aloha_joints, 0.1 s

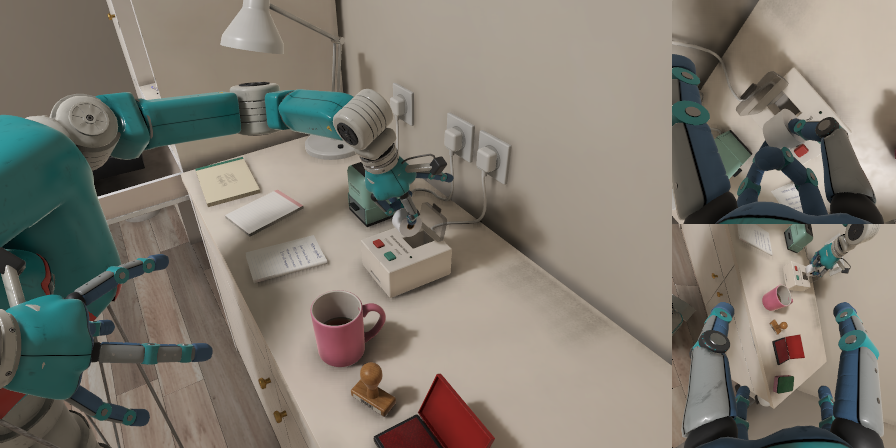R joints 68 47 -35 133 77 -72 99, 377 -29 1050, 28 73 -63, 96 -18 22, 126, tips 0 -73 123, 72 0 123, 0 72 123, -72 0 123. L joints 45 68 -31 99 -120 97 -16, 514 460 877, 24 23 -94, 69 -72 0, 25, tips 0 16 122, 98 0 107, 0 -23 126, 17 0 79. Torso joints 367. Camera 686 -276 1406, -31 75 -58, 94 32 -9
[0.793, 1.190, -0.539, 1.726, -2.102, 1.687, -0.280, 0.20, 0.000, 0.016, 0.122, 0.098, 0.000, 0.107, 0.000, -0.023, 0.126, 0.017, 0.000, 0.079, 1.190, 0.819, -0.604, 2.315, 1.351, -1.253, 1.729, 1.00, 0.000, -0.073, 0.123, 0.072, 0.000, 0.123, 0.000, 0.072, 0.123, -0.072, 0.000, 0.123, 0.367]

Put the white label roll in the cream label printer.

[0.821, 1.170, -0.567, 1.687, -2.124, 1.706, -0.284, 0.08, 0.000, 0.007, 0.118, 0.098, 0.000, 0.106, 0.000, -0.010, 0.121, 0.017, 0.000, 0.079, 1.189, 0.820, -0.605, 2.314, 1.351, -1.252, 1.727, 1.00, 0.000, -0.073, 0.123, 0.072, 0.000, 0.123, 0.000, 0.072, 0.123, -0.072, 0.000, 0.123, 0.367]
